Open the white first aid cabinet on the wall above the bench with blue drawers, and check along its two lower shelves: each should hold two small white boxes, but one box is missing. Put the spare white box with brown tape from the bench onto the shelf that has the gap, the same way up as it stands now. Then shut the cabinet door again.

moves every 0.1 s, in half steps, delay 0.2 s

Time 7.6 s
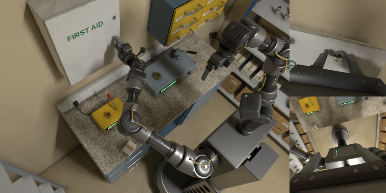C560 R590669382500600500576500565110e656646397 L478707457442500581500600500058e503709336

L503500501500500500472
hold
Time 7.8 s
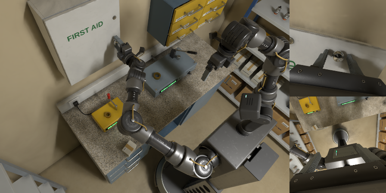C560 R590669382500600500576500565110e656646397 L478706457442500581500600500058e503709336

L500500500
hold
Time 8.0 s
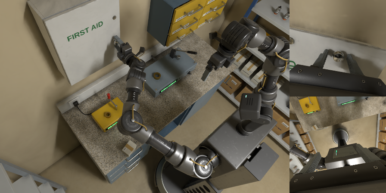C560 R590669382500600500576500565110e656646397 L478707457442500581500600500057e503709336

hold
hold
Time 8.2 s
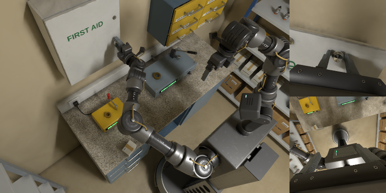C560 R590669382500600500576500565110e656646397 L478707457442500581500600500035e503709336

hold
L500498500500500500496
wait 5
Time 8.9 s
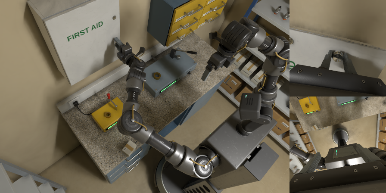C560 R590669382500600500576500565110e656646397 L478707457442500581500600500033e503709336

L506498493500502500500
L511498485e497486482
L522498469500504500500e493476468
L532498452500506500500e487478453
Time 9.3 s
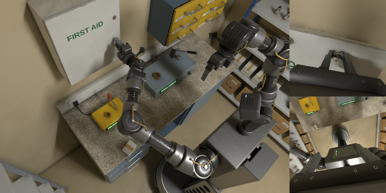C560 R590669383500600500576500565110e656646397 L478707457442500582500600500033e503709336

L540498431500510500500
L544498414500512500500
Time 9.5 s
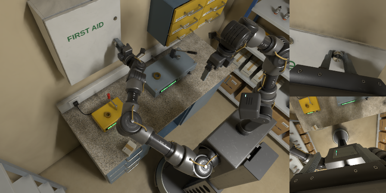C560 R589669383500600500576500565110e657645398 L480707454444500583500600500033e501706330

L544498403500510500500
L538498399500510500500
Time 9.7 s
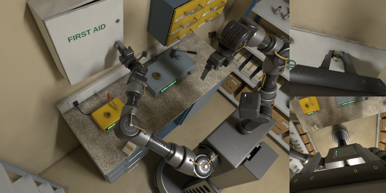C560 R590669383500600500576500565110e657645398 L483707450446500584500600500033e500706327

L530498401500510500500
L523498399500508500500
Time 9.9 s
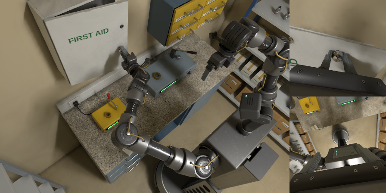C560 R590669382500600500576500565110e657645397 L489707437451500587500600500033e496706313

L517498395500506500500
L510498394500504500506
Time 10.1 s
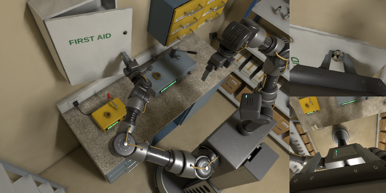C560 R590669382500600500576500565110e657646397 L492707427454500589500600500033e495707303

L503498393500504500500
L496498393
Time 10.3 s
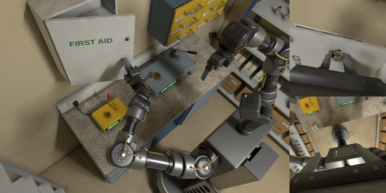C560 R590669383500600500576500565110e657646398 L493707420456500590500600500033e494708297

L488498392
L482498395
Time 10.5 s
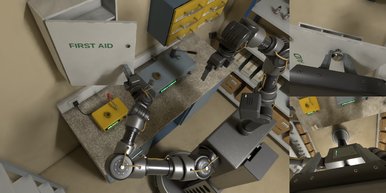C560 R590669382500600500576500565110e657646398 L494707409458500591500600500033e494710287

L474498396500496500500
L466498399
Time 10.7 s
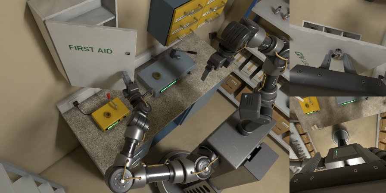C560 R590669382500600500576500565110e657645398 L492707395458500591500600500033e496715270

L458498400500494500500
L452498401500492500500
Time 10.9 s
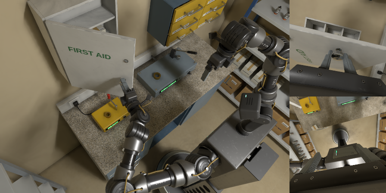C560 R590669382500600500576500565110e657646398 L490707385458500591500600500033e499719260

L445498406500490500500
L441498410500490500500
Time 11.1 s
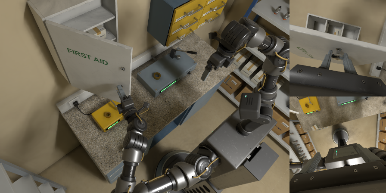C560 R590669382500600500576500565110e657646398 L486707378457500590500600500033e501722255

L437498416500490500500
L439498426500490500500
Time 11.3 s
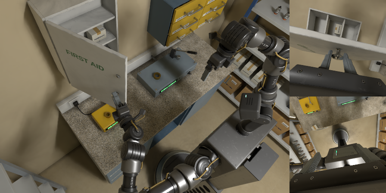C560 R590669382500600500576500565110e657646398 L481707368455500589500600500033e505727247

L451498445500492500500
L467498462500494500500
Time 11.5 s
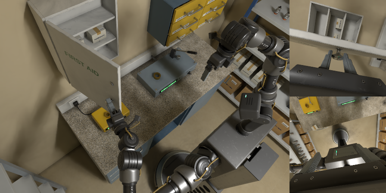C560 R590669382500600500576500565110e657646398 L473707358451500587500600500033e510732238

L485498480
hold
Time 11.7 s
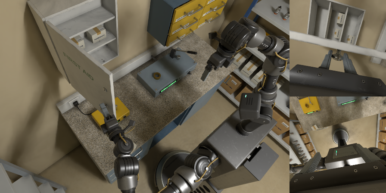C560 R589669382500600500576500565110e657646397 L469707354450499586500600500033e512733237

hold
hold
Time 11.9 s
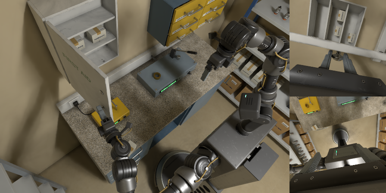C560 R589669382500600500576500565110e657645397 L467707351449500586500600500033e512734236

hold
L504498498500498500536
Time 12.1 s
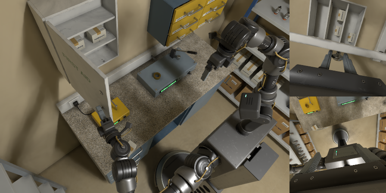C560 R590669383500600500576500565110e657646397 L467707351449500586500600500033e513734236

hold
hold
hold
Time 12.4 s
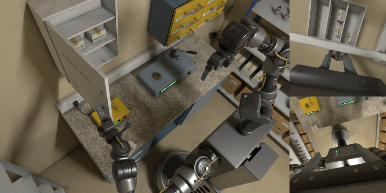C560 R590669382500600500576500565110e657645397 L467707351448500586500600500035e512734236

L503500501
hold
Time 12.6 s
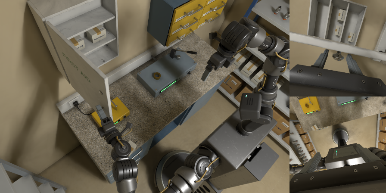C560 R590669382500600500576500565110e657645397 L467706351448499586500600500063e512734236

L495502498500502496500
L486504488501506491500
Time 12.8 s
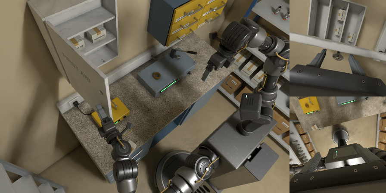C560 R590669382500600500576500565110e657645397 L467707351448500585500600500069e513734236

L477516477501510482500
L472532469500514474500e514516486
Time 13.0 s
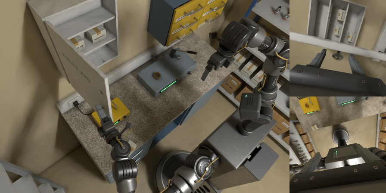C560 R590669382500600500576500565110e657645397 L466707351449500586502600500069e513734236

L472552470498518468500e511518489
L480568478495520467500e510516492
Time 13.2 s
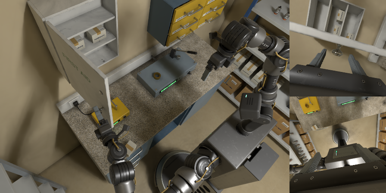C560 R590669382500600500576500565110e657645397 L464709348452503588508600501069e514735234

L488582486492520466500e508512492
L495588489491520467500
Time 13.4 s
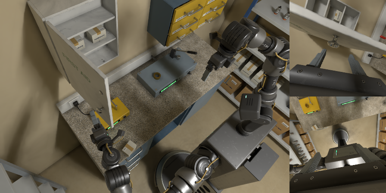C560 R590669382500600500576500565110e656646398 L461714345459509591520598499069e515737233

L501594493491520467500
L506596493491520467500
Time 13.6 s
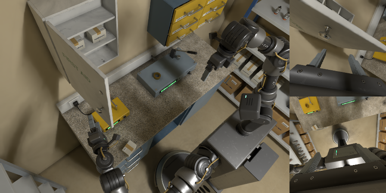C560 R590669382500600500576500565110e656646398 L460725343469517593533594493069e516738232

L508600492491520467500
L508602492491520467500
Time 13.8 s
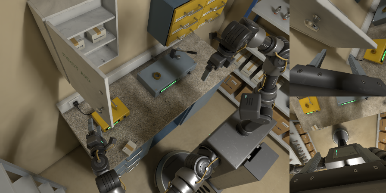C560 R590669382500600500576500565110e656646398 L461735343478523595543589488069e516739232

L510604492489520468500
L513604490489520468500
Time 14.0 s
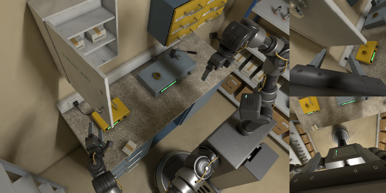C560 R590669382500600500576500565110e656646398 L461742342485527595550585484069e516739232

L515602489491520467500
L516602487491520467500
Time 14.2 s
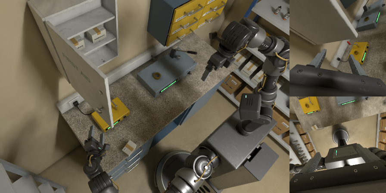C560 R590669382500600500576500565110e656646398 L462756341498532595560576475069e515738233

L517604484491520467519
L520606481491520467500
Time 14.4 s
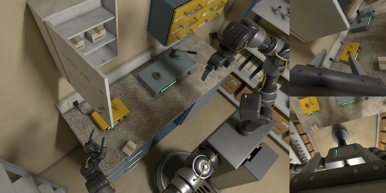C560 R590669382500600500576500565110e656646398 L464763340506534594565570471069e514738234

L524604479491518467500
L527606478491518467500
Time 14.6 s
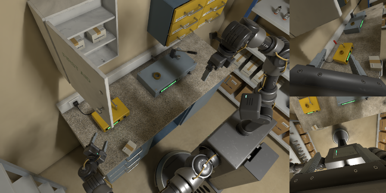C560 R590669382500600500576500565110e656646397 L466776338519536591571559462070e510737238

L531606476491518467500
L534606473491516467500e473514544
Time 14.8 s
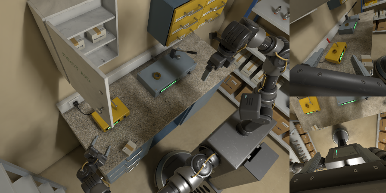C560 R590669382500600500576500565110e656646397 L468784336526536590574552457088e509738240

L538604471491514469500e475522543
L542602471491512469500
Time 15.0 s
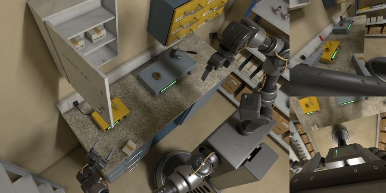C560 R590669382500600500576500565110e656646398 L471795334536535586577542451088e506739244

L547600474491508469500
L551596477492506471500
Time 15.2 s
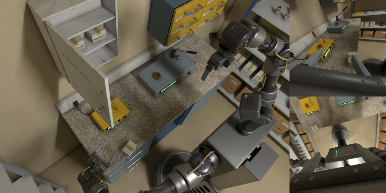C560 R590669382500600500576500565110e656646398 L476808330546533583578529445088e502743251

L555594481495504472500
L560592492496502469500
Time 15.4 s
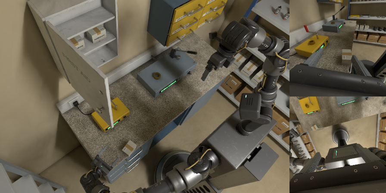C560 R590669382500600500576500565110e656646398 L480816328550530581580522443088e502746252

L558584499497500471500
L546564507499498477500
